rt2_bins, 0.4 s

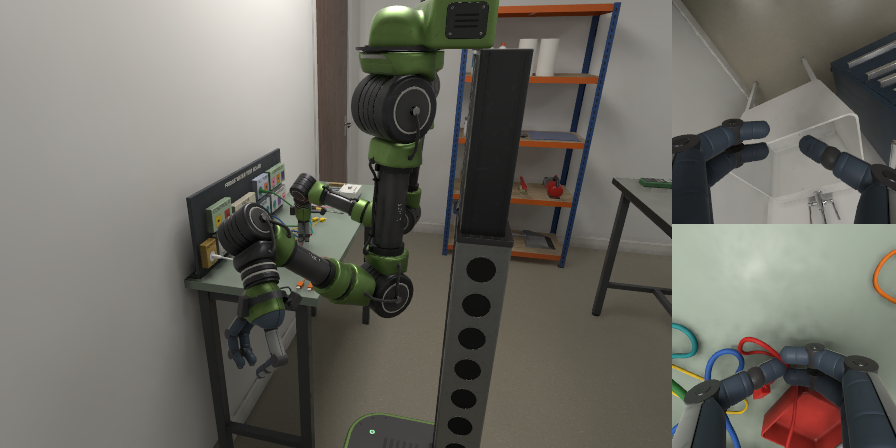R 464 -344 891, 2 0 -100, -38 93 0, 0, tips 0 -7 131, 12 5 131, -12 6 131. L 253 521 1052, 9 28 -96, -85 52 7, 27, tips 0 22 129, 12 -21 131, -12 -21 130. Base. Camera -27 1039 1544, 24 -90 -37, -97 -26 0

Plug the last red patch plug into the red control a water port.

0 126 127 131 128 128 96 255 128 128 128 128 128 128 128 128 128 128 128 128 128 128 128 201 128 128 128 128 128 128 128 128 128 128 128 128
